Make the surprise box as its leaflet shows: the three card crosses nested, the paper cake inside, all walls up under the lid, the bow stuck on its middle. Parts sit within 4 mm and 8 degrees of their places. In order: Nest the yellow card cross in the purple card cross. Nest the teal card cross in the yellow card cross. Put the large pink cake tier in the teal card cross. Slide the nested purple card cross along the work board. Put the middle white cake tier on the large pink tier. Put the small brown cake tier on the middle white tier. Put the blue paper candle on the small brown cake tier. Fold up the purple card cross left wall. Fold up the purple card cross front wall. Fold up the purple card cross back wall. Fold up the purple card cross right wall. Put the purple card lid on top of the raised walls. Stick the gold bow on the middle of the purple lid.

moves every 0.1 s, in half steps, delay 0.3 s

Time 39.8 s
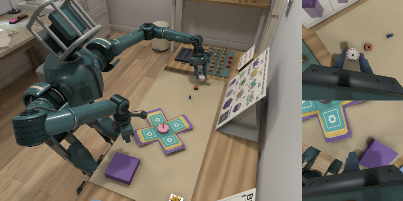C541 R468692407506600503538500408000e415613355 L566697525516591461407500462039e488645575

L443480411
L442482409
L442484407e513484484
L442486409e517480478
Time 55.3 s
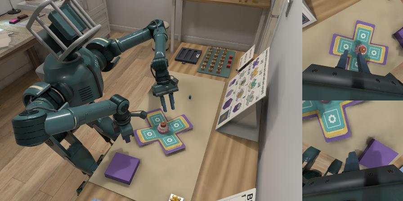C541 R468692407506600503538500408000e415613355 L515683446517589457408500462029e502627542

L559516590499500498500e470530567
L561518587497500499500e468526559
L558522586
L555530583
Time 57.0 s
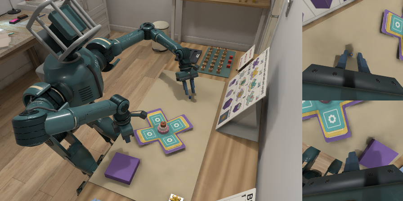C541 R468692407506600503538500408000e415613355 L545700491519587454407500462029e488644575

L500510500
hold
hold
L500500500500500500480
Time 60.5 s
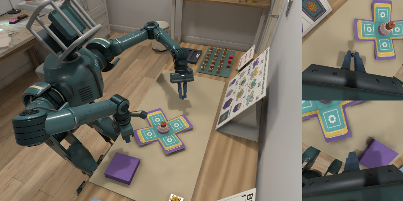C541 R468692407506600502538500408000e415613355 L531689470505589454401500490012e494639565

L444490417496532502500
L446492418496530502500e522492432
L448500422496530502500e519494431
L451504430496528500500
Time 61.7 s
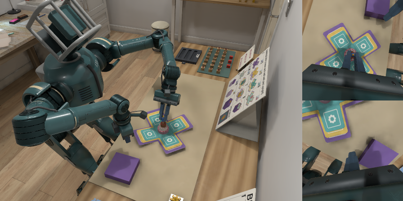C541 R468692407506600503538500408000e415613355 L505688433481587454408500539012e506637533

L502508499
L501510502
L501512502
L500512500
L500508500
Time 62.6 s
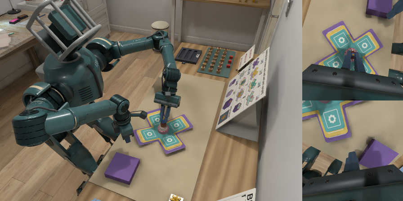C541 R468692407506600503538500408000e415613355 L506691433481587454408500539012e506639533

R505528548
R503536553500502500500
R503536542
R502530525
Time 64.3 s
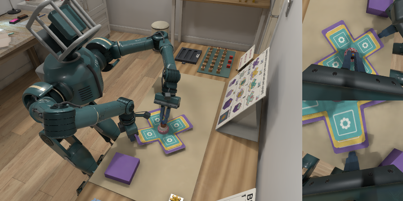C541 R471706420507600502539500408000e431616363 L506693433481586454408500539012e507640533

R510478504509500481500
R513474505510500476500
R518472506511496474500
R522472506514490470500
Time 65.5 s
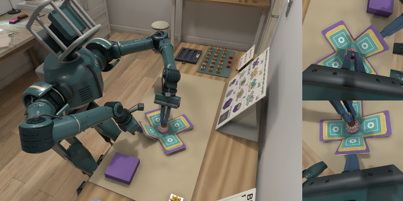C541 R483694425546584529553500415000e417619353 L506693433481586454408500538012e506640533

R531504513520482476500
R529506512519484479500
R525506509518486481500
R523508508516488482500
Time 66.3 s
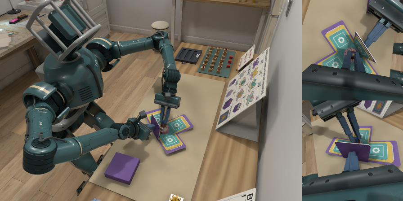C541 R496695430559553561572500431000e416634347 L506693433481586453408500538012e507639533

R478500490494500507500
R460500482489500511500
R461498484489500509500
R469500487492500508500
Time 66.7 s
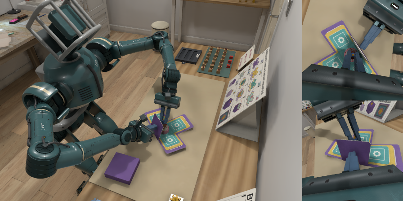C541 R498695431559547565574500433000e417638347 L506693433481586453408500539012e507639533

R474500489494500507500
R475500491494500507500
R474500489494500507500
R476500489492502506500
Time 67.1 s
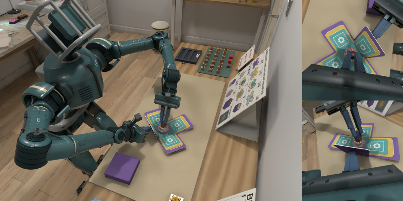C541 R490695427556555562574500433000e413627348 L506693433481586454408500539012e507640533

R478500488492502506500e482478503
R474502485490498508500e470510486
R466500475483490511500e445556462
R466500466477482512500e445564462
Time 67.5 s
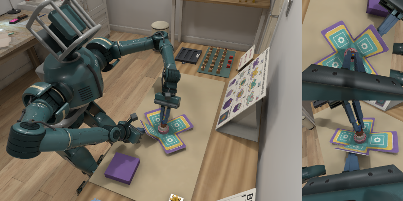C541 R484695425554561559574500433000e410620350 L506693433481586453408500539012e507640533

R487500464477478507500e475542482
R508500468478474505500e501524493
R517500467478472505500
R517500467480472504500
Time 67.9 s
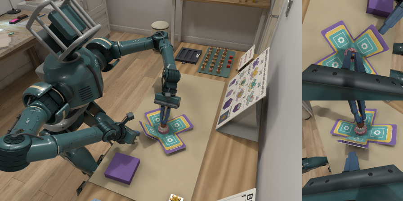C541 R478695419546571553578497437000e401627344 L506693433481586454408500539012e506640533

R517500469482472503500
R519502468482470503500
R525502468480470504500
R534504468480472504500
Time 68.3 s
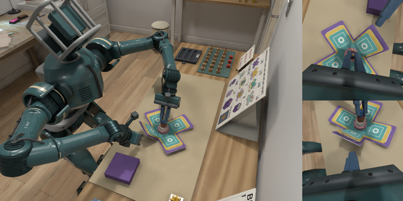C541 R480695412533580549589491455000e402630344 L506693433481586453408500539012e507640533

R543506469479472502500
R548510469477472503500
R550510468477472503500
R550510470480472504500e562492535
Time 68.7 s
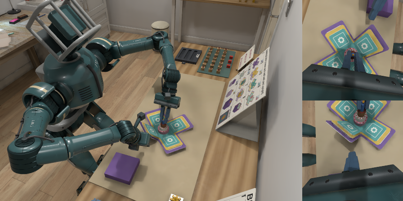C541 R486695405521588543597489477000e410630346 L506693433481586453408500539012e506640533

R553508471480470504500
R557510476478470505500
R566512486478470505500
R572514496479472502500
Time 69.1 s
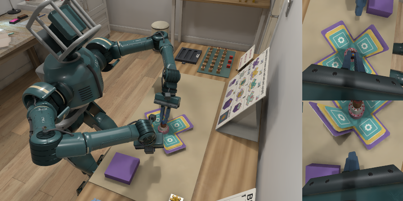C541 R496697399510594532599489500000e423629352 L506693433481586454408500539012e506640533

R574514506479472502500
R569512510481476501500
R557510511486480502500
R537508506490488502500
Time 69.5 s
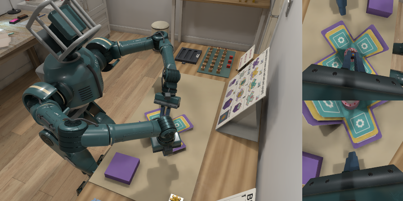C541 R510700396501598518597495524000e439631364 L506693433481586453408500539012e507640533

R516504502496494500500
hold
R502500499
hold
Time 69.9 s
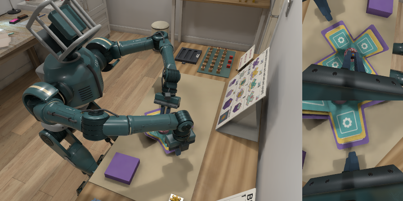C541 R522702398497600507592500538000e451635377 L506693433481586453408500539012e506640533

hold
R500514504 L500510500
R500528511 L500512500
R498528512
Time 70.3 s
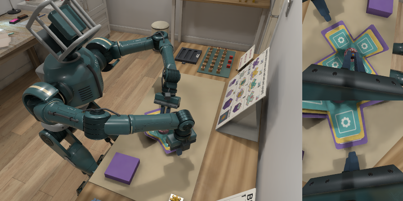C541 R522702398497600507592500539000e451635378 L506693433481586453408500539012e507640533

R498518510
R498508510
R496502510
R497492508505502502500
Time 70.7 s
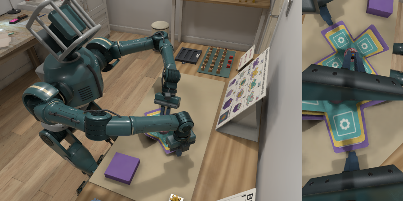C541 R522706400497600507592500539000e452637378 L506693433481586453408500539012e507640533

R497486508511500506500
R498482510518500507500
R496478512524500510500
R494476518529504512500
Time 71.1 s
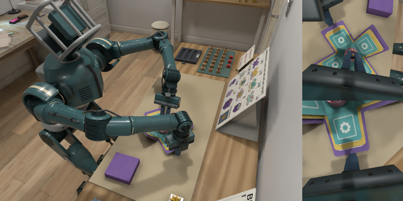C541 R521706401497600508592500538000e452637378 L506693433481586453408500539012e507640533

R493474520531510511500
R489474526531514511500
R487476531531516511500
R485478537532516510500
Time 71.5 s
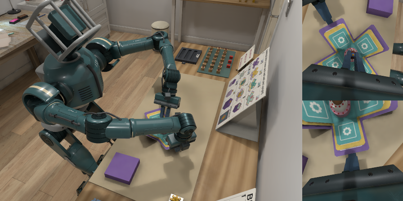C541 R520702403490597524593500537000e452639378 L506693433481586453408500539012e507640533

R484482539532518508500e482506473
R483488537532518508500
R484494535533518506500
R486500534533518506500
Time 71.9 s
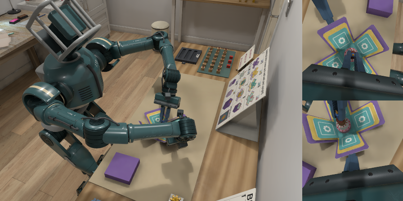C541 R518696410487587547596500527000e450642374 L506693433481586453408500539012e507640533

R488500533532516504500
R487502531529516503500
R487506527529516503500
R490508524527516502500
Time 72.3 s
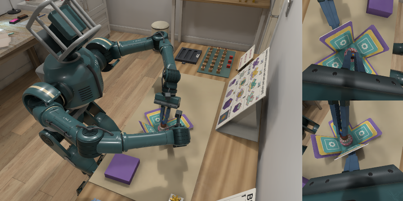C541 R514694417491573568599500513000e446645367 L506693433481586453408500539012e507640533

R491510521524514501500
R494510518520508500500
R496508512513506501500
R499504507506504500500
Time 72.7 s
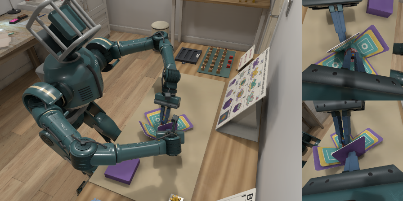C541 R512694423499557582600500501000e440652361 L506693433481586453408500539012e507640533

R501502497
R510502476494498500500
R519502453484498503500
R531500429475500502500
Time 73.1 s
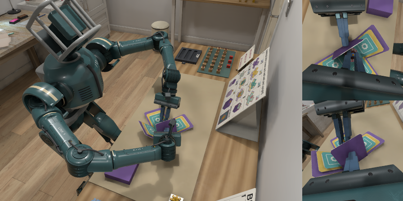C541 R511696426504547588600500495000e437657358 L506693433481586453408500539012e507640533

R535498414470500500500
R532498421474500500500e524468520 L498506501
R522500445481500501500 L498500501503500501519
R514500470489500500500
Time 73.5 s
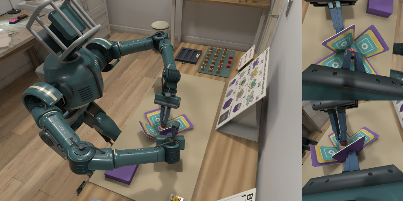C541 R514696417503556583600500496000e439654360 L506693433481586453408500539012e507640533

R504500490496500500500
L500500500
hold
hold
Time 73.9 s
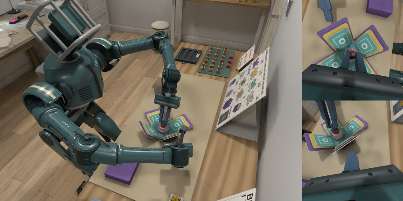C541 R520696404503568574600500496000e443649364 L506693433480587454408499539022e507639533

L500478500
L501456502500500500496
L495444515507492501500
R501498502 L488446529512484504496
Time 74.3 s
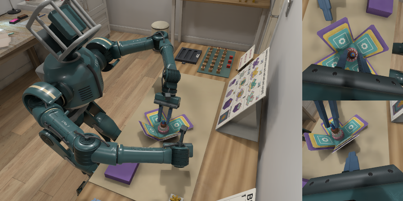C541 R520696404503568573600500496000e443649364 L506693433480587454408499539031e507639533

R498480505498502501500 L484466539516478502500
R495458513496504502510 L481492547519474503495
R488442529490508502508 L480508552520472502500e487470525
R483438548486514504511 L480516552520472502496e487474521
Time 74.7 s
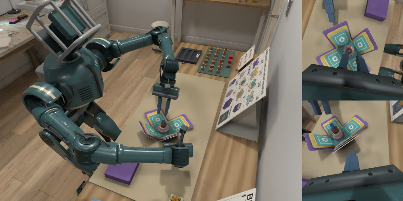C541 R520695404503568573600500496000e443649364 L504681437483589458405496531024e505633535

R478442561483518505500 L480520552520472502500e489480520
R474452572481522506520 L479524552520472500496
R473466574481524506500 L480526550519472499500
R473482574482524503500 L480532552519472499490
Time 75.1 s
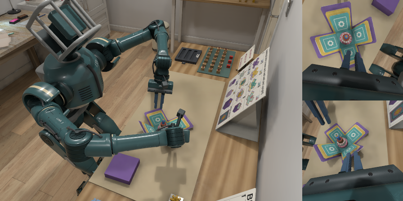C541 R517683412507574567599502488013e440640361 L500683448489594469401492509015e502627540

R473502570484524503500e497440525 L480534552519470499500
R475520565484522503500 L479538552516470497500
R483532542490514502500 L480542550516472496500
R491536521496508500500 L482544545516474496500
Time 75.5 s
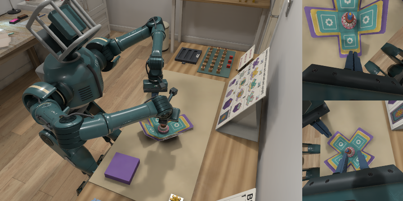C541 R511677428515583554595501470029e436626362 L496689460495598481401493487000e500624544

R498524505 L488542533512480497500
L492536523507488497500
L494522511504494498500
R500500500
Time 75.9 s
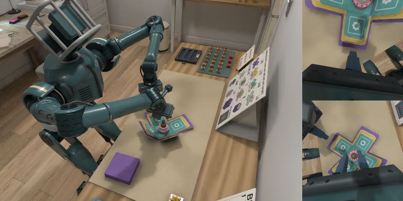C541 R507683436520586546592500461029e437619367 L492698470501600492406498466000e499624547

hold
hold
R498522496
R496542495
R497544497
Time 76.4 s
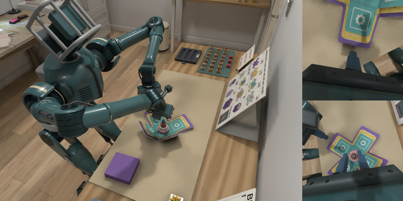C541 R507683436520586546592500461029e437619367 L491702472502600494407500462000e500625546

R499534498
R500518500
R500506500
hold
